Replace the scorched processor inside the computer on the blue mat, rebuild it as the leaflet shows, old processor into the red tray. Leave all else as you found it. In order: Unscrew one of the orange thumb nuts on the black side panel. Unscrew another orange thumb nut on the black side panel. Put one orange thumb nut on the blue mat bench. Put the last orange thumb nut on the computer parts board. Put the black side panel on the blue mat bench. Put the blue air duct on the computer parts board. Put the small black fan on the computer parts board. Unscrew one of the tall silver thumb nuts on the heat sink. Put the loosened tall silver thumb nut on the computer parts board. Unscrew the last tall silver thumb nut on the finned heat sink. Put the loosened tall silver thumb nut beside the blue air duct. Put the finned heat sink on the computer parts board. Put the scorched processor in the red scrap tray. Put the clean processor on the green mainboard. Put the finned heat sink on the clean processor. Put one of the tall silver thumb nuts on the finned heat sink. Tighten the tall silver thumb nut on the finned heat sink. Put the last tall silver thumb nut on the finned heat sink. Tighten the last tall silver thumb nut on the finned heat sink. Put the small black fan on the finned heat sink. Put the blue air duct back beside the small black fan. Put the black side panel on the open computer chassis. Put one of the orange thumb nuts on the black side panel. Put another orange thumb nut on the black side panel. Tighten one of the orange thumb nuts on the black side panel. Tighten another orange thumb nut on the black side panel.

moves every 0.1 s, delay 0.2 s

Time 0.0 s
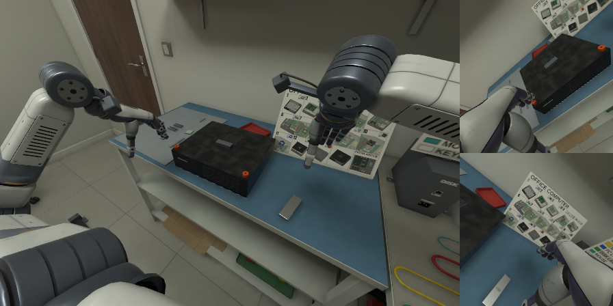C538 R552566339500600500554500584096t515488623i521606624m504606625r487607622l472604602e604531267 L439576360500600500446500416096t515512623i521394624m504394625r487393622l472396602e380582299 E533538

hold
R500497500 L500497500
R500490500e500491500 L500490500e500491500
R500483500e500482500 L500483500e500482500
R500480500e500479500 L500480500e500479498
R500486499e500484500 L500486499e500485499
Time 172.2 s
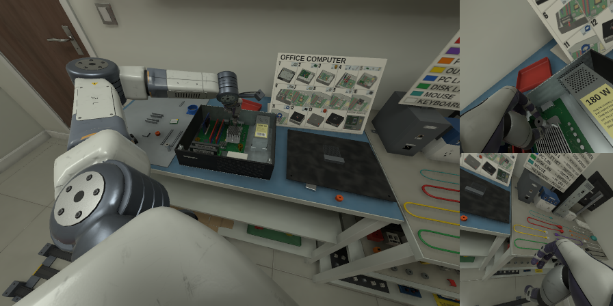C548 R614584253500600500571500571037t515520624i524573625m506573625r490540566l478539560e616546154 L507614401501600499491499400005t514468624i516440625m506455563r490458556l478458551e423551352 E545548

L502499500500433502500
L502499500500433502500e559497513
L502497500500443502500t503492498i501508498
L502491500500466501500t501499500i500501500
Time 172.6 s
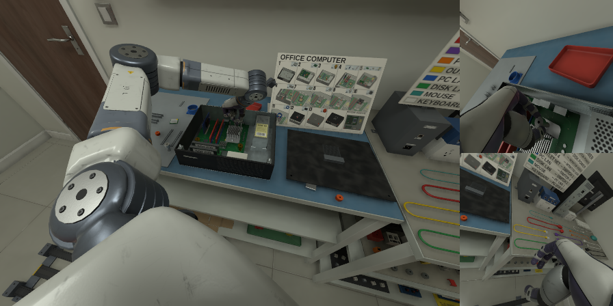C548 R614584253500600500571500571037t515520624i524573625m506573625r490540566l478539560e616546155 L507614401501600500572499430006t514468624i516440625m506455563r490457556l478458551e444547361 E545548

L501488500499496501500t500502500i500499500
L500490500499530500500t500504500i500497499e478492496
L500496499500554500500e459494492
L500500499500564500500t500503500i499495500m500500502r500501502l500500502e446500488
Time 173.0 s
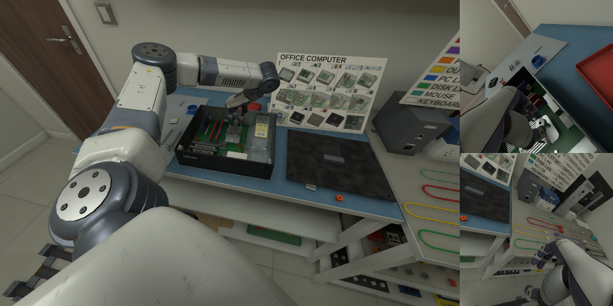C548 R614584253500600500571500571037t515520624i524573625m506573625r490540566l478539560e616546154 L507611401500600500591500458007t515469624i516439625m506455563r490457556l478458551e455547362 E545548

L500501499500567500500t500502500m500501507r500502506l500501504
L500500500500566500500m500501509r500501505l501502506
L499500499501565499500r500503505
L499500499501560499500m500500505r500502504l500500503
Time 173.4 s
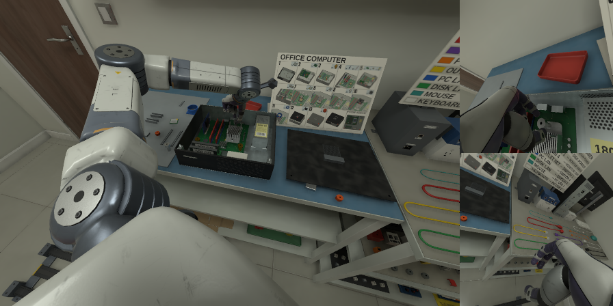C548 R614584253500600500571500571037t515520624i524573625m506573625r490540566l478539560e616546154 L507611401500600499528499404013t515473624i515434625m507456567r490459559l478459554e437546358 E545548

L499500500500555499500l500500502
L500500501500550499500r500500502
L500500501500545499500l501501502
L500500501500542499500r500499501e494500494
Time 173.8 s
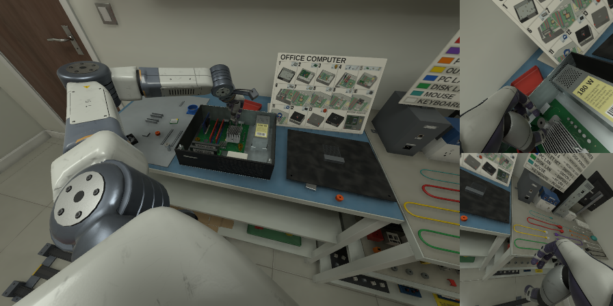C548 R614584253500600500571500571037t515520624i524573625m506573625r490540566l478539560e616546154 L507611401499600499451499413013t515473624i515433625m507457573r490461564l478460558e419552350 E545548

L500500501500542499500m500500501r500499501
L500500501500542499500r500499501
L500501500500541499500
L500500501500544499500
